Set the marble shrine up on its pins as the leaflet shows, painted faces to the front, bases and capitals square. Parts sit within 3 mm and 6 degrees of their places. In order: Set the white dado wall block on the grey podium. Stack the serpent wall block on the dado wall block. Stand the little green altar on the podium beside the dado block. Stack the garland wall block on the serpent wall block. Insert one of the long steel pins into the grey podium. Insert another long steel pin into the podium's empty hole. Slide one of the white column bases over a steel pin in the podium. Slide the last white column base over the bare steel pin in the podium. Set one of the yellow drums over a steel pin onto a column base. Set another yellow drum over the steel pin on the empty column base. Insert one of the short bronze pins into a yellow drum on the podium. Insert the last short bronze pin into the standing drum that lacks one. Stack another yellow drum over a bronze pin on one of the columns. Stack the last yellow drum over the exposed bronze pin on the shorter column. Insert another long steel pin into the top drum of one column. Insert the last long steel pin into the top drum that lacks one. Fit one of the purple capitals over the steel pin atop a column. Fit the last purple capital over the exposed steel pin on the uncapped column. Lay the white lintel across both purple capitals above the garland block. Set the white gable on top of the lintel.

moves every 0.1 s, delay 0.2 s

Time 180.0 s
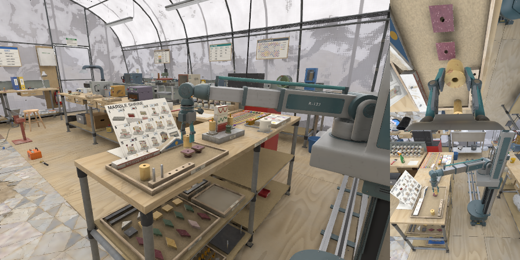C516 R497579494500600500575500434042e520525489

R548483555
R548482555
R548482555501501499500
R548483555
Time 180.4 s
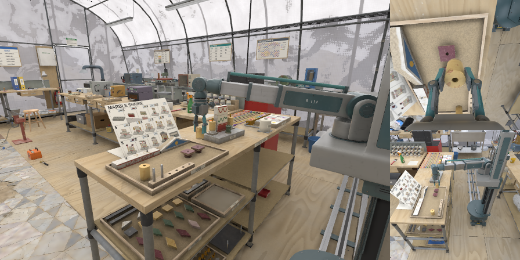C516 R512574512499600499574500433042e535521504

R548483555501502500500
R549483555
R549483556
R548482556500501499500
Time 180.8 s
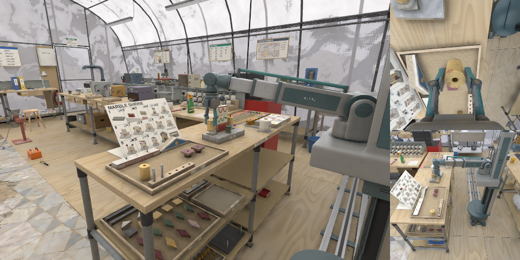C516 R529568532500600500573500432042e552515522

R548482555500501499500
R548482555
R548482556500501500500
R547483557
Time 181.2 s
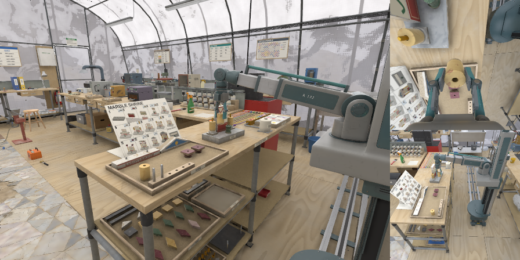C516 R543563548500600500573500431042e562512533

R545483558501502500500
R543483559
R541482560
R538482562500501499500
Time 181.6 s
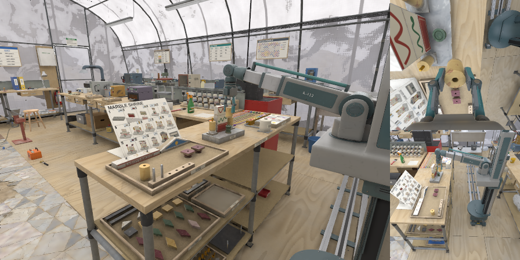C516 R559557568499600500572500430042e577506552

R533483564500501499500
R523484565
R512486565
R498492564501501500500
